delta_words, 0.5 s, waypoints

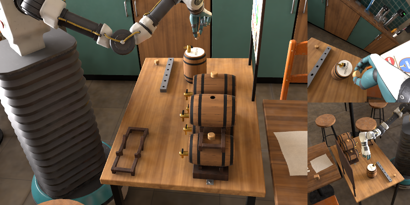R 126 647 1323, -4 100 -3, 42 5 91, 16, tips 15 30 124, 24 61 125, 7 62 125, -10 43 56, -22 42 51. Base. Camera 918, -6 60 79, 100 10 0

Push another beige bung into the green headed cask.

R up 44 tipaway 0 close 14t503515496i499492498m500494498r500500500l501499501 B500499500
